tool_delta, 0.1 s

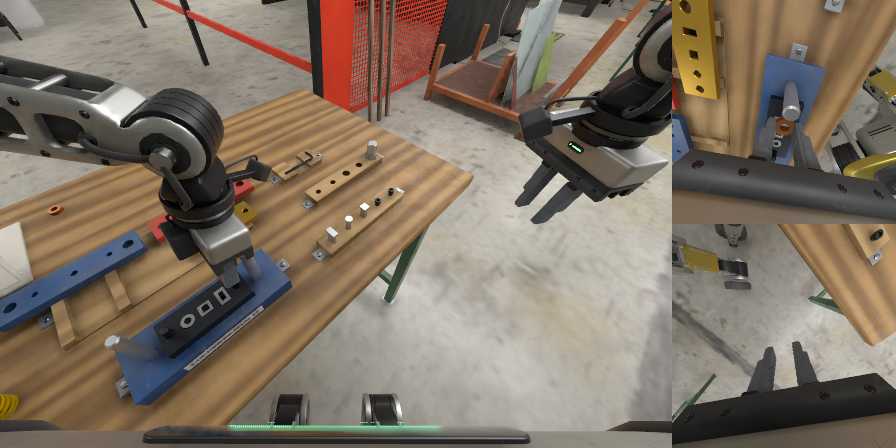R 292 273 245, 0 100 0, -24 0 97, 24. L -162 328 169, -13 98 -12, 69 0 -72, 23. Base. Head 0 52. Camera 1285, 0 79 62, 100 0 0

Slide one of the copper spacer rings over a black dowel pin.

L502500514500500500477 B500500500
